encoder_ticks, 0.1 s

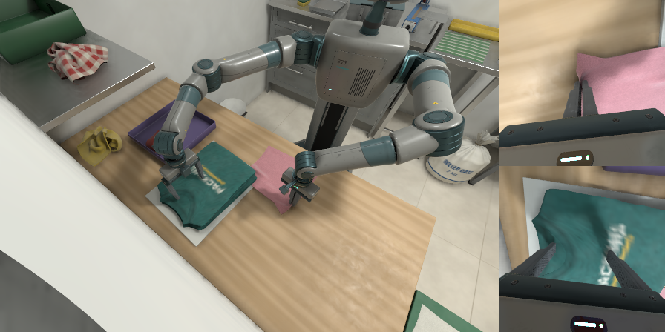R joints 90 46 -94 58 -87 87 -58, 732 -480 57, 0 1 -100, -94 33 1, 118. L joints 101 1 -117 79 -73 66 50, 625 -70 18, 0 -1 -100, -37 -93 1, 4. Torso joints 621. Base. Camera 1050 -77 839, -52 -22 -82, -38 93 -1
3076,2567,976,2710,1058,3033,1385,118,3199,2063,716,2950,1222,2797,2618,4,621,0,0,2048

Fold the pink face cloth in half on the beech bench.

3071,2570,972,2716,1050,3026,1377,118,3191,2097,715,2923,1221,2814,2532,0,621,0,0,2048
